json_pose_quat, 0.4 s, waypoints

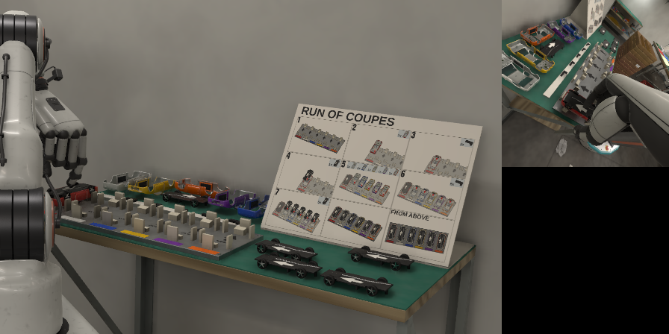R 308 544 66, -6 11 -99, 47 -87 -13, 32, tips 21 30 177, 21 104 178, 9 62 105, -14 57 94, -31 55 84. Base. Camera -260 -1224 497, 51 83 -21, 86 -51 5
{"arm": {"position": [0.308, 0.544, 0.066], "rotation": [0.061, -0.968, -0.244, 0.014], "gripper": 0.032, "thumb": [0.021, 0.030, 0.177], "index": [0.021, 0.104, 0.178], "middle": [0.009, 0.062, 0.105], "ring": [-0.014, 0.057, 0.094], "little": [-0.031, 0.055, 0.084]}, "base": [0.000, 0.000, 0.000]}

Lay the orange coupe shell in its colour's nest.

{"arm": {"position": [0.308, 0.543, 0.069], "rotation": [0.067, -0.967, -0.244, 0.017], "gripper": 0.030, "thumb": [0.021, 0.031, 0.177], "index": [0.021, 0.102, 0.178], "ring": [-0.014, 0.057, 0.093], "little": [-0.030, 0.055, 0.085]}}
